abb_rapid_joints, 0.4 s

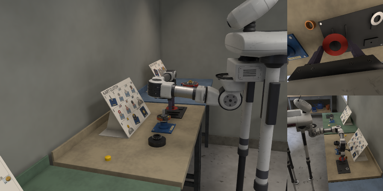R joints 5 95 89 100 84 89 85, 531 -425 67, -1 -1 -100, -18 -98 1, 79. Torso joints 636. Base. Camera 468 1145 584, 15 -95 -26, -99 -15 -4
MoveAbsJ [5.0,95.0,89.2,100.1,84.3,89.2,85.1], vmax, fine, tool0;
g_MoveTo 79.1;
Set_torso [636.4];
Set_base [0.0,0.0,0.0];

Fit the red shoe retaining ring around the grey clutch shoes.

MoveAbsJ [-8.0,97.9,82.5,109.0,77.3,93.8,88.6], vmax, fine, tool0;
g_MoveTo 68.4;
Set_torso [638.1];
Set_base [0.2,0.1,0.0];
